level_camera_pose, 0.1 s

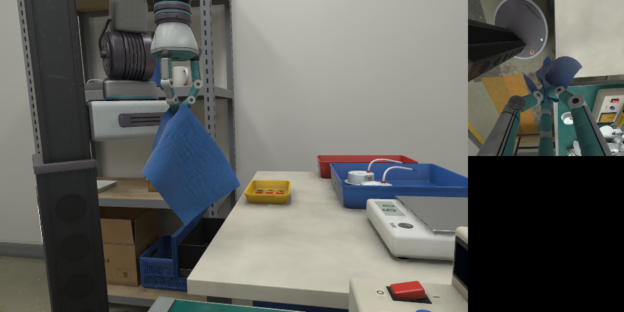R -94 -14 529, 0 100 1, 69 1 -72, 0, tips 0 -4 122, 7 4 123, -5 3 122. Camera 987, 0 14 99, 100 3 0
R476497382500600501569501428000t500500500i500500500m500500500

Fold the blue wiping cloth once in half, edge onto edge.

R477496382500600500587500450045t500528476i466481463m533482463
